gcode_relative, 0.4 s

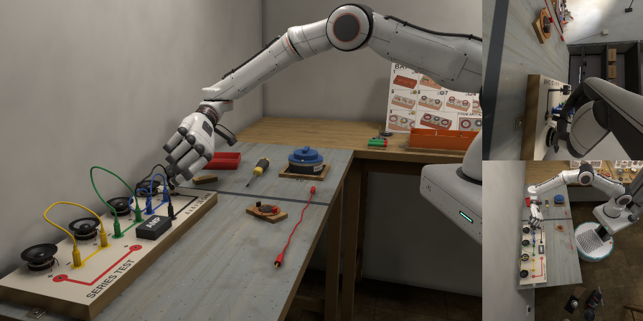R 784 -172 865, 71 29 -64, -31 95 8, 0, tips 25 50 155, 26 77 157, 9 63 90, -14 61 80, -32 59 72. Base. Camera 641 865 1232, -4 -96 -29, -100 4 -2

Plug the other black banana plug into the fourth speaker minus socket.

G91 G1 X-6.7 Y-1.9 Z-3.2 A0.0 B0.0 C0.0 S0.3
